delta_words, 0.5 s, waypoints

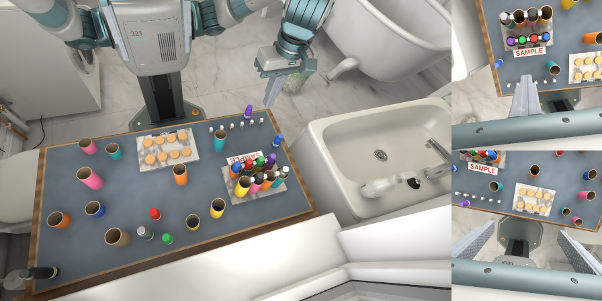R -123 345 443, 0 100 0, -95 0 -33, 128. L 170 455 410, 0 100 0, -95 1 -31, 0. Base. Camera 778, 10 88 47, 99 -11 0

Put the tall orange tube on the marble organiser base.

R left 1 tipaway 0 L left 170 down 110 near 84 cw 1
